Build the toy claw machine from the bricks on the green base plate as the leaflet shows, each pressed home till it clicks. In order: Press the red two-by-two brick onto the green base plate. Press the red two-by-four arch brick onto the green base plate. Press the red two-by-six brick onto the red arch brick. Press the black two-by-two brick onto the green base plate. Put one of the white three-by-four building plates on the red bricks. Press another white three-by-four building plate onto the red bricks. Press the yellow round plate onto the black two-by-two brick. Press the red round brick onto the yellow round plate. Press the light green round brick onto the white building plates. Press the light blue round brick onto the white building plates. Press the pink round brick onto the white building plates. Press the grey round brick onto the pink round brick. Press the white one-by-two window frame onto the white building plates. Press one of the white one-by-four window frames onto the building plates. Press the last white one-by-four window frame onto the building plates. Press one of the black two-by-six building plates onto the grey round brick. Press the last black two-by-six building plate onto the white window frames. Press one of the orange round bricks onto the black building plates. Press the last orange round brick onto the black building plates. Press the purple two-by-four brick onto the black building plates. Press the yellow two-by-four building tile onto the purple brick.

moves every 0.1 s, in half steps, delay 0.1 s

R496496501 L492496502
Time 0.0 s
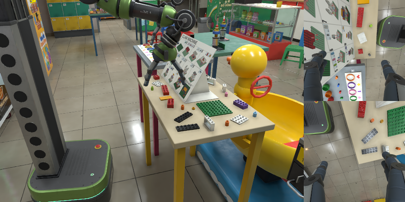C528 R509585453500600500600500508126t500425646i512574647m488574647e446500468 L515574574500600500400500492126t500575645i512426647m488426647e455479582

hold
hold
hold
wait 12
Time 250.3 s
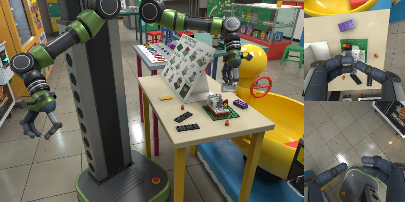C528 R407606394491591459405504530030t500476630i512523631m488523631e455514469 L580599474500600500510500400003t500511630i512491630m488491630e497525516

L471534465492488499500
L486530486
L497516497
hold
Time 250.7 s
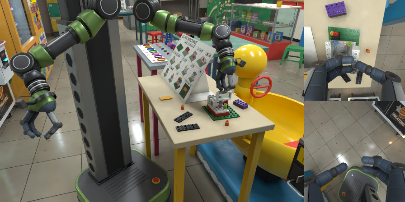C528 R407606394491591459405504530030t500476630i512523631m488523631e455514469 L573604465501600495519495402003t500511630i512491630m488491630e493525518

hold
hold
hold
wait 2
L499520502502500501500
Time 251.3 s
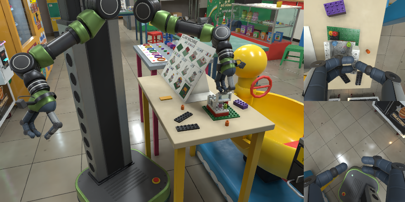C528 R407606394491591459405504530030t500476630i512523631m488523631e455514469 L573605465501600494519494402003t500511630i512491630m488491630e493525518

L500538500
L500552500
L500552500502500501500
L499540502
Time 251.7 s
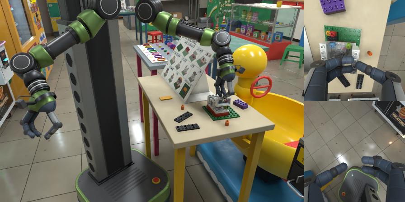C528 R407606394491591459405504530030t500476630i512523631m488523631e455514469 L573612465501600495519495402003t500511630i512491630m488491630e495525517

L499524504
L497514503
L499508504
L499504502
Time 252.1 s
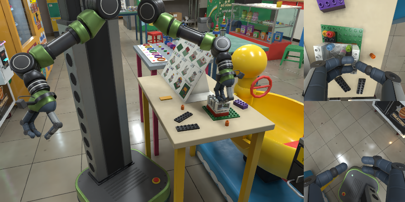C528 R407606394491591459405504530030t500476630i512523631m488523631e455514469 L573617465500600496519496402003t500511630i512491630m488491630e498525516

L499502502
hold
hold
Lt500490493
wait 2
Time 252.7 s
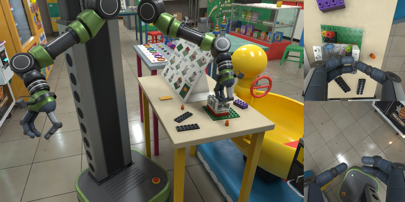C528 R407606394491591459405504530030t500476630i512523631m488523631e455514469 L573617465501600496519496402003t500511630i512491630m488491630e498525516

L497498501
L497496501
L497494501
L499496502
L499500502
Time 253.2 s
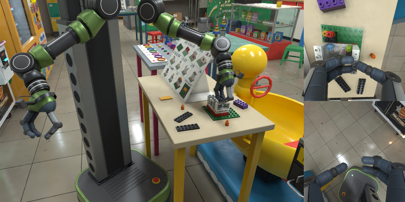C528 R407606394491591459405504530030t500476630i512523631m488523631e455514469 L573617466500600496519496402003t500511630i512491630m488491630e498525516

L497506501
L497510501
L497514501
L498518506
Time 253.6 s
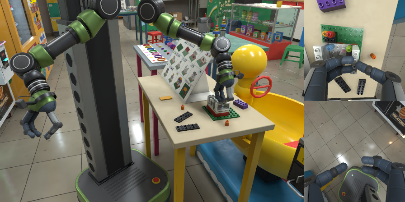C528 R407606394491591459405504530030t500476630i512523631m488523631e455514469 L573617466501600496519496402003t500511630i512491630m488491630e498525516

L497522507
hold
Lt500491495m500506497
L497520501
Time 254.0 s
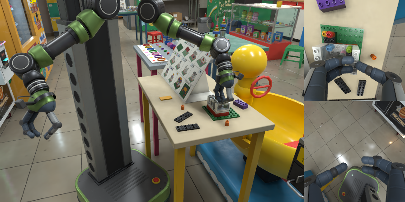C528 R407606394491591459405504530030t500476630i512523631m488523631e454514468 L573618466501600496519496402003t500511629i512491630m488491630e499525515

L498520499
hold
hold
L497518503
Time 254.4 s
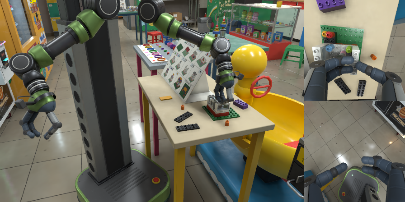C528 R407606394491591459405504530030t500476630i512523631m488523631e454514468 L574618466501600497519497402003t500511629i512491629m488491629e499525515

hold
hold
hold
hold
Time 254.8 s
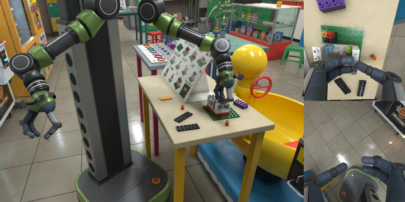C528 R407606394491591459405504530030t500476630i512523631m488523631e454514468 L574618466501600497519497402003t500511629i512491629m488491629e499525515

L495520507
L494522509
hold
L495522507
L496522505
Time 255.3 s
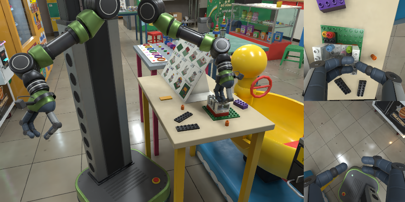C528 R407606394491591459405504530030t500476630i512523631m488523631e455514468 L574618466501600497519496402003t500511629i512491629m488491629e499525515

L497522503
L497522501
hold
L497522503
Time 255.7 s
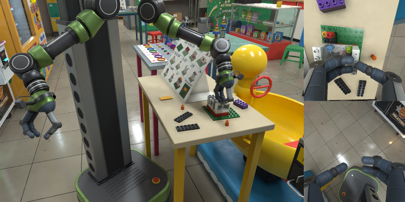C528 R407606394491591459405504530030t500476630i512523631m488523631e455514468 L574618466501600497519497402003t500511629i512491629m488491629e499525515

L496522505
hold
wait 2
L494524509
L496528511
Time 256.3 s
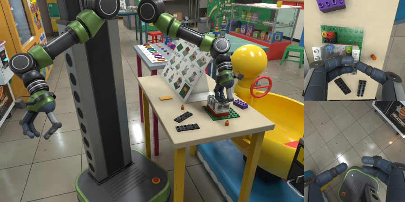C528 R407606394491591459405504530030t500476630i512523631m488523631e455514469 L574618466501600497519497402003t500511629i512491629m488491629e499525515

hold
hold
L495528507
L497528503
hold
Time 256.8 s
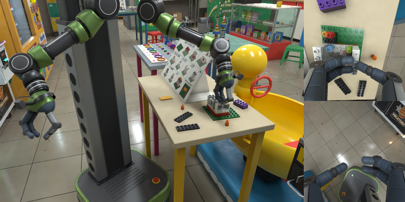C528 R407606393491591459405504530030t500476630i512523631m488523631e454514468 L573618466502600497519497402003t500511629i512491629m488491629e499525515

hold
hold
L495526507
hold
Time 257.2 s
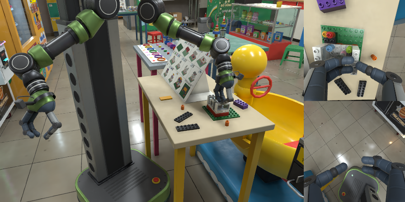C528 R407606394491591459405504530030t500476630i512523631m488523631e455514469 L573618466502600497519497402003t500511629i512491629m488491629e499525515

hold
hold
L496530505
L495532502
hold
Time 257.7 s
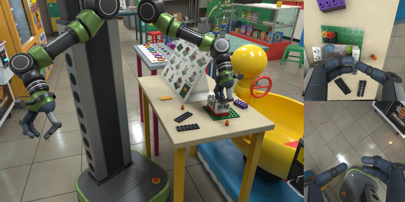C528 R407606394491591459405504530030t500476630i512523631m488523631e455514469 L573618466502600497519497402003t500511629i512491629m488491629e499525515

L496532500
hold
hold
hold
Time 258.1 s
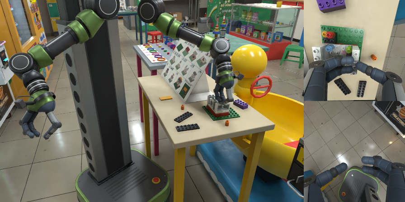C528 R407606394491591459405504530030t500476630i512523631m488523631e455514469 L574618466502600497519497402003t500511629i512491629m488491629e499525515

hold
L496532505
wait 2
L496532500
L494532498
hold
L494532498
hold
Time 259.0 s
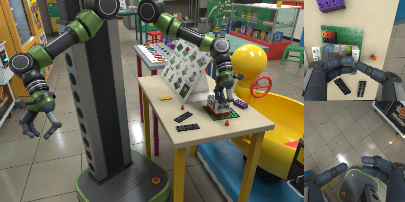C528 R407606394491591459405504530030t500476630i512523631m488523631e455514469 L574618466502600498519497402003t500511629i512490628m488490629e499525515

hold
hold
L496532500
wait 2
L497524501t500496498i500503499m500503499
L497516501t500501500i500499500m500501500
L497510501t500502500i500498500m500499500
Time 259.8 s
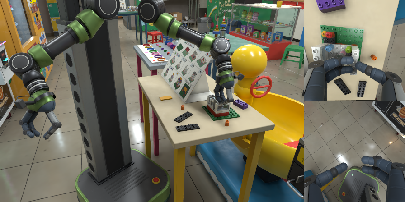C528 R407606394491591459405504530030t500476630i512523631m488523631e455514469 L574618465502600498519498402004t500511628i512490628m488490629e499525515

L497502501i500497500m500498500
L497494501t500502500i500497501
L497486501
L497478501
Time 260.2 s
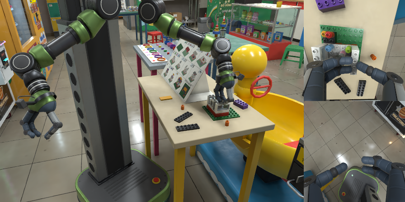C528 R408605393491591459405504530030t500476630i512523631m488523631e455514469 L574618465501600497519497402007t500513628i512488627m488488629e499525516

L496470500498502499500t500505501i500496502m500496501
L491464501501512496500t500505501m500495501
L481462499507526494500i500497502
L468472500513548488500m500497501
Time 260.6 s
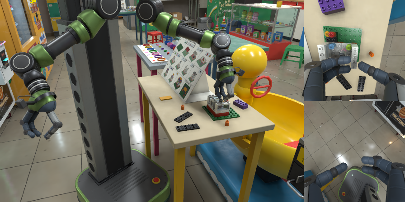C528 R407605394491591459405504530030t500476630i512523631m488523631e455514469 L572612465502600497512497401016t500517629i512484630m488484630e495525517

L456486498520570482500t500501500i500499501
L445500498523590479500
L437506497523604479500
L436512498524612484500
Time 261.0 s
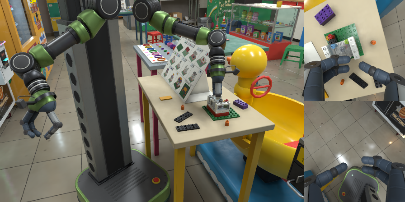C528 R407605394491591459405504530030t500476630i512523631m488523631e455514469 L565610465513599506472509405018t500518629i512483630m488483630e493525519

L434516500522616487500
L434522500522618494500
L434526500520618499500
L434530500519618507500
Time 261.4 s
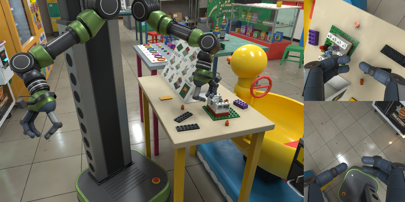C528 R407606394491591459405504530030t500476630i512523631m488523631e455514469 L552614465526596504413525457018t500518629i512483630m488483630e492525522

L433532501516618513500
L433532501516616519500
L432530503516614524500
L435524500513608527500
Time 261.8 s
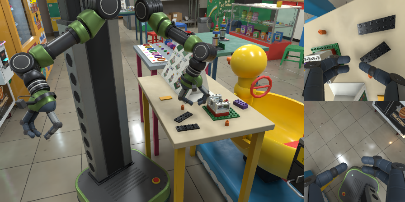C528 R407606394491591459405504530030t500476630i512523631m488523631e455514469 L541620465517598498405517527018t500518629i512483630m488483630e496525520

L441524503512598529500
L454528501509574525500
L467534502506550517500
L482532502503526510500
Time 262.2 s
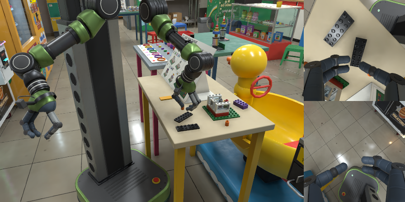C528 R407606394491591459405504530030t500476630i512523631m488523631e455514469 L532624465503600499427503568018t500518629i512483630m488483630e500525516

L493522502
L497512501
hold
hold
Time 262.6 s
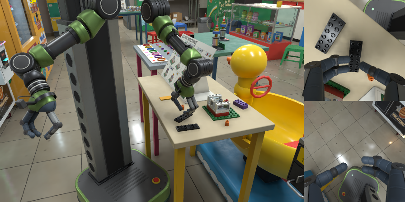C528 R407606394491591459405504530030t500476630i512523631m488523631e455514469 L530628465500600500432500574018t500518629i512483630m488483630e502525513

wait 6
L499500502
hold
hold
L501514503
L503526503
L503530503
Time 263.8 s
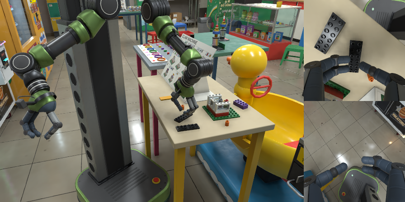C528 R407606394491591459405504530030t500476630i512523631m488523631e455514469 L531629466500600500432500573018t500518629i512483630m488483630e503525512

L499526502
L499516502
hold
hold
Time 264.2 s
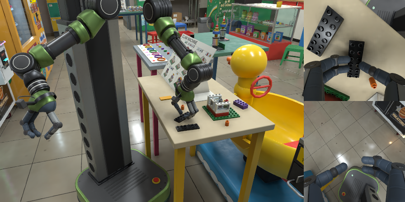C528 R407606393491591459405504530030t500476630i512523631m488523631e455514469 L531634466500600500432500573018t500518629i512483630m488483630e505525509

L497500501t500496500i500504500m500504500
Lt500495500i500505500
Li500505500m500505500
Lt500498499i500501499m500501499
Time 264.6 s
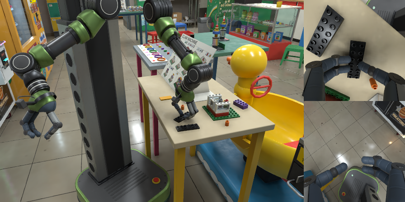C528 R407606394491591459405504530030t500476630i512523631m488523631e455514469 L531634466500600500432500573014t500516630i512485631m488485631e505525509

Lt500494496i500504497m500504497
Lt500490493i500507495m500507496
Lt500489493i500509495m500508496
Lm500509496
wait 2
L499492502
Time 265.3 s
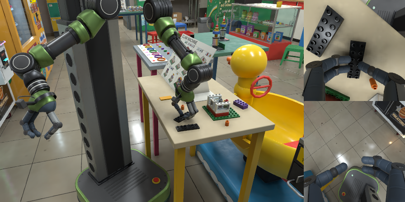C528 R407606394491591459405504530030t500476630i512523631m488523631e455514469 L531634466500600500432500573014t500516629i512485631m488484630e505525509

L499484502
L501474503498502499500
L506464502493506497500
L514456508481522495500
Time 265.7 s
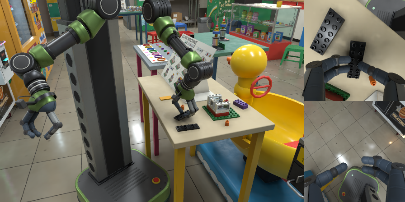C528 R407606393491591459405504530030t500476630i512523631m488523631e455514469 L531630466500600498433502574014t500516629i512485631m488484630e502525512

L525452512468540489500
L538440519458566481500
L550430522453588473500
L561424524464604466500
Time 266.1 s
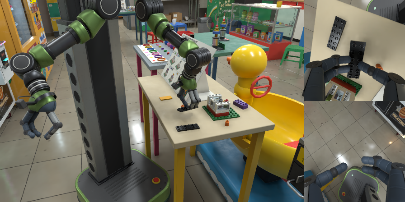C528 R407606394491591459405504530030t500476630i512523631m488523631e455514469 L538620468504596474463526589014t500516629i512485631m488484630e492524526

L570428523478614463500
L580440521495618464500
L587454519509620465500
L594470518525618469500
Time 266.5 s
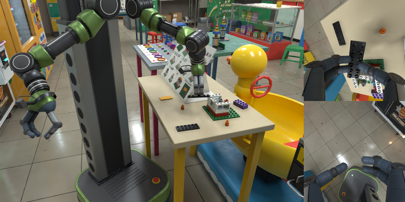C528 R407606394491591459405504530030t500476630i512523631m488523631e455514469 L551609471501593464535534587014t500516629i512485631m488484630e483522530

L597482517535616471500
L592496513540610475500
L582508511540600479500
L565522509536582484500
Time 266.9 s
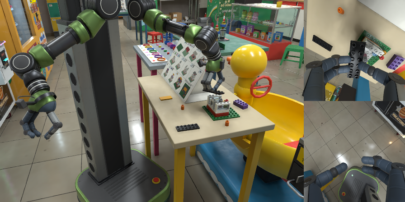C528 R407606394491591459405504530030t500476630i512523631m488523631e455514468 L565607474497599483583512554014t500516629i512485631m488484630e487523526

L549530506528562489500
L529530503517536494500
L513524501508516497500
L502514501
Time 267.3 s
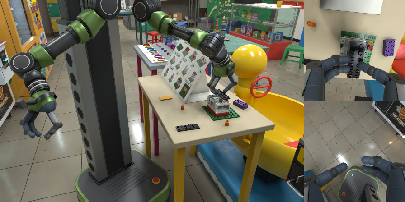C528 R407606394491591459405504530030t500476630i512523631m488523631e455514469 L574612476499600500597500523014t500516629i512485631m488484630e493525521

hold
hold
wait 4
L501504503
L503508503
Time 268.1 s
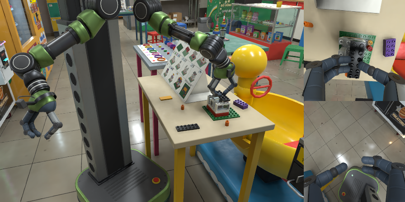C528 R407606394491591459405504530030t500476630i512523631m488523631e455514469 L574613476500600500597500523014t500516629i512485631m488484630e493525520

L504512501
L502510501
L500506500
hold
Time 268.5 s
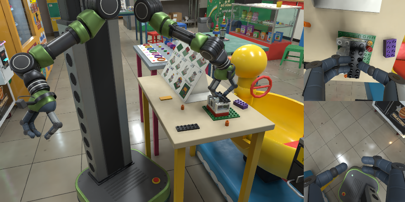C528 R407606394491591459405504530030t500476630i512523631m488523631e455514469 L575615476500600500597500523014t500516629i512485631m488484630e494525520

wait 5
L497508501
L497514501
L497518501
L497524501
